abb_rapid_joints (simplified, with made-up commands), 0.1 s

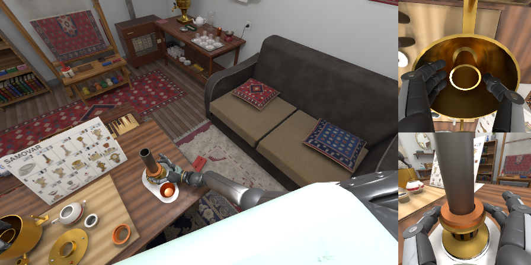R joints 13 3 -30 42 -31 33 80, 536 77 83, 58 81 -8, 81 -58 0, 79, tips 0 -53 145, 23 77 145, 0 43 146, -23 78 146. L joints 69 62 -122 45 -43 25 -74, 423 687 117, 1 -1 -100, 95 33 0, 72, tips 0 46 145, 23 -44 147, 0 -44 147, -23 -44 147. Torso joints 900. Base. Head -19 53. Camera 120 -25 877, 57 -20 -79, -33 -94 0
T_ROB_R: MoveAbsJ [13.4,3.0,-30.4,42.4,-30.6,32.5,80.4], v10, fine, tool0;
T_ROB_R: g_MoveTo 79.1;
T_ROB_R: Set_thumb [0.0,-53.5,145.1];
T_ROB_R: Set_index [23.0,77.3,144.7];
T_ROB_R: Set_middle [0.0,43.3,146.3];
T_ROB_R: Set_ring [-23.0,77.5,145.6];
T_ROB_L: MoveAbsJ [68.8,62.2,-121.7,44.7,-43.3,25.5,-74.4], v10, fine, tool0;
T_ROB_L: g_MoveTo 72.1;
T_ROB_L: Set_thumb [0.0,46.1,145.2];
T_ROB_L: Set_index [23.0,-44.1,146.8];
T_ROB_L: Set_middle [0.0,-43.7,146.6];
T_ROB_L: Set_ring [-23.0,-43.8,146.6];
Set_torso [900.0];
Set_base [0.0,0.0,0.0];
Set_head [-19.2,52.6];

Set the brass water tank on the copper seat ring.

T_ROB_R: MoveAbsJ [13.4,2.9,-30.4,42.2,-30.4,32.6,80.1], v20, fine, tool0;
T_ROB_R: g_MoveTo 80.0;
T_ROB_R: Set_thumb [0.0,-54.3,145.1];
T_ROB_R: Set_index [23.0,77.4,144.6];
T_ROB_R: Set_middle [0.0,44.2,146.3];
T_ROB_R: Set_ring [-23.0,77.4,145.6];
T_ROB_L: MoveAbsJ [68.8,62.1,-121.7,44.6,-43.3,25.5,-74.4], v10, fine, tool0;
T_ROB_L: g_MoveTo 54.7;
T_ROB_L: Set_thumb [0.0,36.4,145.2];
T_ROB_L: Set_index [23.0,-34.9,146.8];
T_ROB_L: Set_middle [0.0,-33.5,146.6];
T_ROB_L: Set_ring [-23.0,-33.6,146.6];
